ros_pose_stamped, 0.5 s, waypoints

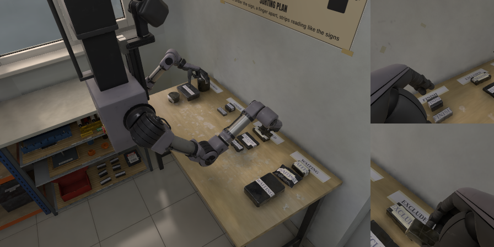R 642 -197 124, -6 21 -98, 97 24 -1, 23, tips 15 28 124, 22 66 125, 5 66 125, -12 42 56, -28 40 51. L 513 255 227, -2 -50 -87, -98 20 -9, 96, tips 15 10 124, 26 -103 125, 5 -104 125, -11 -40 66, -27 -37 60. Base. Camera -115 -904 1075, 30 69 -66, 88 -47 -9
right_pose: {position: {x: 0.6417, y: -0.1969, z: 0.1239}, orientation: {x: -0.614, y: -0.782, z: -0.063, w: 0.091}}
right_gripper: {position: 0.0229}
right_thumb: {thumb_x: 0.0147, thumb_y: 0.0278, thumb_z: 0.1238}
right_index: {index_x: 0.0221, index_y: 0.0656, index_z: 0.1253}
right_middle: {middle_x: 0.0050, middle_y: 0.0659, middle_z: 0.1250}
right_ring: {ring_x: -0.0117, ring_y: 0.0422, ring_z: 0.0557}
right_little: {little_x: -0.0276, little_y: 0.0395, little_z: 0.0511}
left_pose: {position: {x: 0.5127, y: 0.2554, z: 0.2266}, orientation: {x: 0.601, y: -0.756, z: 0.195, w: 0.170}}
left_gripper: {position: 0.0960}
left_thumb: {thumb_x: 0.0151, thumb_y: 0.0102, thumb_z: 0.1236}
left_index: {index_x: 0.0257, index_y: -0.1030, index_z: 0.1253}
left_middle: {middle_x: 0.0050, middle_y: -0.1042, middle_z: 0.1251}
left_ring: {ring_x: -0.0113, ring_y: -0.0403, ring_z: 0.0656}
left_little: {little_x: -0.0270, little_y: -0.0375, little_z: 0.0596}
base: {forward: 0.0000, left: 0.0000, turn_left: 0.000}

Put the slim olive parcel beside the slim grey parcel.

right_pose: {position: {x: 0.6196, y: -0.1441, z: 0.1622}, orientation: {x: -0.614, y: -0.747, z: -0.141, w: 0.211}}
right_gripper: {position: 0.0092}
right_thumb: {thumb_x: 0.0157, thumb_y: 0.0396, thumb_z: 0.1205}
right_index: {index_x: 0.0212, index_y: 0.0589, index_z: 0.1236}
right_middle: {middle_x: 0.0050, middle_y: 0.0599, middle_z: 0.1230}
right_ring: {ring_x: -0.0115, ring_y: 0.0418, ring_z: 0.0565}
right_little: {little_x: -0.0273, little_y: 0.0392, little_z: 0.0518}
left_pose: {position: {x: 0.5230, y: 0.2131, z: 0.2282}, orientation: {x: 0.664, y: -0.592, z: 0.230, w: 0.394}}
left_thumb: {thumb_x: 0.0152, thumb_y: 0.0109, thumb_z: 0.1237}
left_index: {index_x: 0.0254, index_y: -0.1044, index_z: 0.1253}
left_middle: {middle_x: 0.0050, middle_y: -0.1045, middle_z: 0.1251}
left_ring: {ring_x: -0.0114, ring_y: -0.0403, ring_z: 0.0650}
left_little: {little_x: -0.0270, little_y: -0.0375, little_z: 0.0588}
base: {forward: 0.0000, left: 0.0001, turn_left: 0.001}
